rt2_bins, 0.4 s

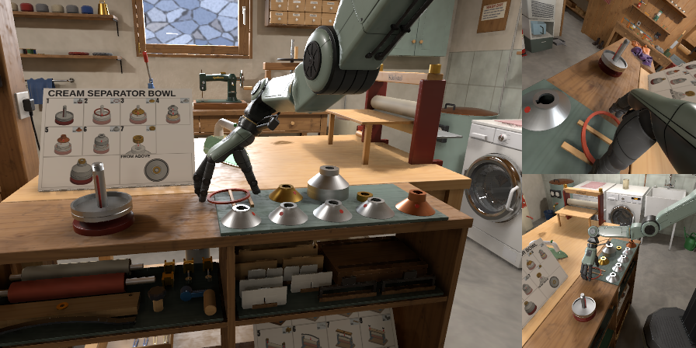R 712 -84 887, -8 -5 -100, 43 90 -8, 115, tips 19 -13 147, 28 125 149, 5 126 150, -16 126 145. Camera -19 345 1199, 77 -56 -30, -58 -81 2

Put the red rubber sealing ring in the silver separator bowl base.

0 128 128 127 128 128 128 0 129 127 128 128 128 128 128 127 128 128 128 128
